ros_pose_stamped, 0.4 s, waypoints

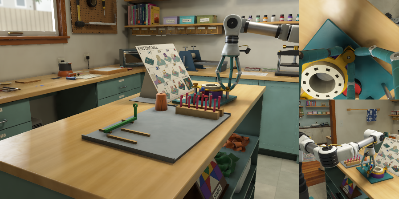R 441 -541 72, 1 2 -100, 2 100 2, 26, tips 0 -20 198, 14 11 199, -16 14 200. Camera 278 780 311, 39 -89 -23, -92 -40 -1
pose: {position: {x: 0.4413, y: -0.5411, z: 0.0718}, orientation: {x: 0.012, y: 1.000, z: 0.011, w: 0.004}}
gripper: {position: 0.0263}
thumb: {thumb_x: 0.0000, thumb_y: -0.0200, thumb_z: 0.1984}
index: {index_x: 0.0139, index_y: 0.0105, index_z: 0.1987}
middle: {middle_x: -0.0157, middle_y: 0.0142, middle_z: 0.1997}

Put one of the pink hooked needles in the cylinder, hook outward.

pose: {position: {x: 0.4429, y: -0.5408, z: 0.0816}, orientation: {x: 0.009, y: 1.000, z: 0.010, w: 0.005}}
gripper: {position: 0.0215}
thumb: {thumb_x: 0.0000, thumb_y: -0.0179, thumb_z: 0.1997}
index: {index_x: 0.0137, index_y: 0.0079, index_z: 0.1997}
middle: {middle_x: -0.0137, middle_y: 0.0083, middle_z: 0.1997}
